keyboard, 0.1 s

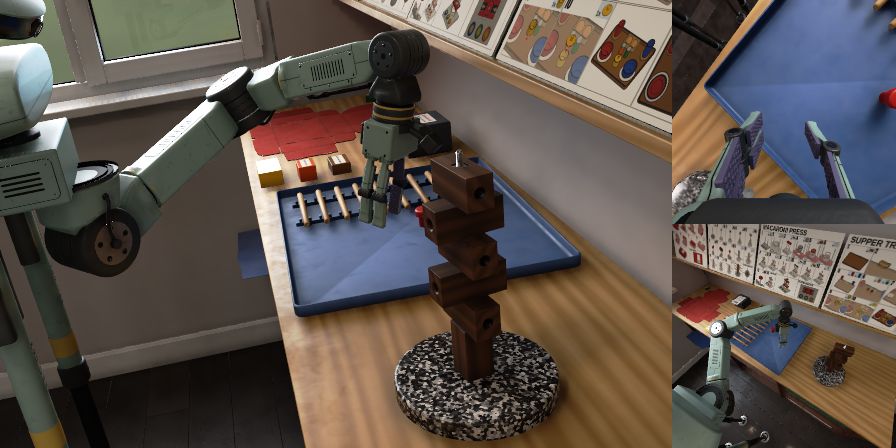R 19 445 1078, -19 98 1, 58 11 81, 54. Base. Camera 564, -5 39 92, 99 13 0

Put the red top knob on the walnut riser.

> d5 f4 w16 i2 e9
